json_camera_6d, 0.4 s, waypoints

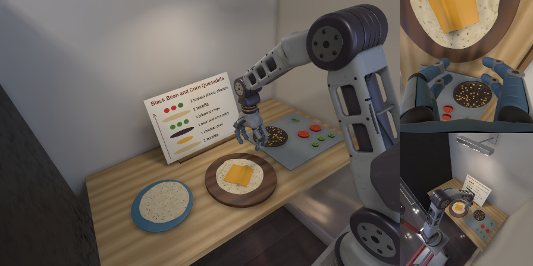R 213 37 956, 17 82 54, -69 -29 66, 60, tips 19 -38 147, 18 38 147, -18 38 147, -18 -38 147. Camera 698, -14 -81 -57
{"arm": {"position": [0.213, 0.037, 0.956], "rotation": [-0.704, 0.489, -0.515, -0.689, -0.294, 0.663], "gripper": 0.060, "thumb": [0.019, -0.038, 0.147], "index": [0.018, 0.038, 0.147], "middle": [-0.018, 0.038, 0.147], "ring": [-0.018, -0.038, 0.147]}}

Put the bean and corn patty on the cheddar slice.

{"arm": {"position": [0.342, -0.037, 1.013], "rotation": [-0.864, 0.378, -0.332, -0.490, -0.482, 0.726], "gripper": 0.060, "thumb": [0.019, -0.038, 0.147], "index": [0.018, 0.038, 0.147], "middle": [-0.018, 0.039, 0.146], "ring": [-0.018, -0.038, 0.147]}}
